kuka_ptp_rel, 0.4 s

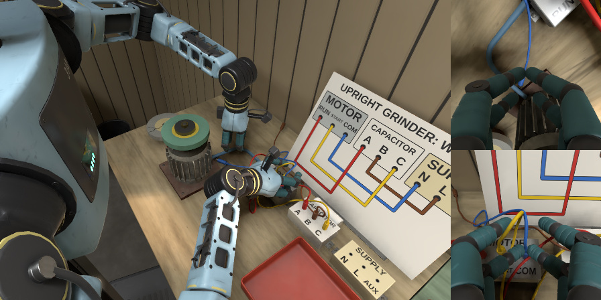R joints 19 15 -63 98 -28 -56 152, 506 39 889, 85 24 -48, 28 -96 1, 29, tips 19 -23 131, 19 22 131, -19 8 127, -19 -9 127. L joints 68 50 -89 110 72 -81 120, 414 184 897, -3 1 -100, -52 -86 0, 0, tips 19 7 131, 19 -8 131, -19 -17 131, -19 17 131. Torso joints 764. Base. Camera 216 -342 1453, 22 66 -72, 95 -33 -2

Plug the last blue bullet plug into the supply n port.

R: PTP_REL {A1 0.08, A2 0.06, A3 0.10, A4 0.34, A5 0.27, A6 -0.22, A7 -0.28}
R: GRIP(29.1)
L: PTP_REL {A1 -3.70, A2 -0.66, A3 -2.95, A4 -3.27, A5 -4.31, A6 4.97, A7 -11.31}
